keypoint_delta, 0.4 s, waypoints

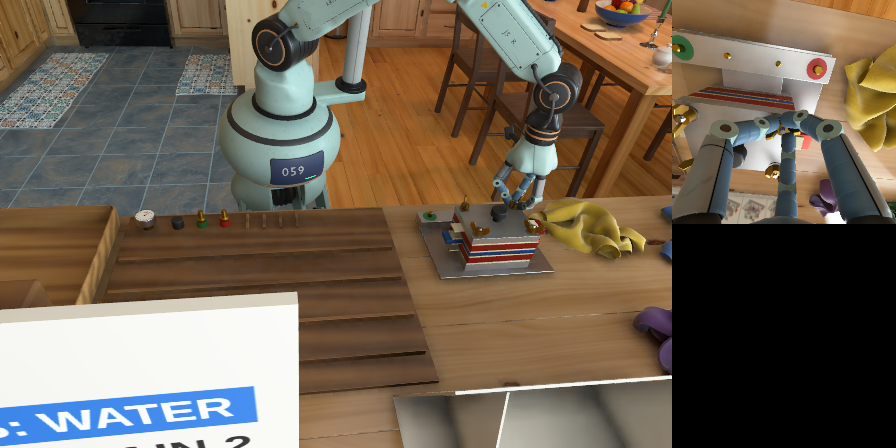R 410 569 796, 0 100 1, 97 0 -25, 11, tips 0 -15 144, 12 -2 145, -7 11 145. Base. Camera 681, 3 63 77, 100 -5 0

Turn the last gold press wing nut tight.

R499499499513499504486499495t500505498i481502491m508483492 B500500500
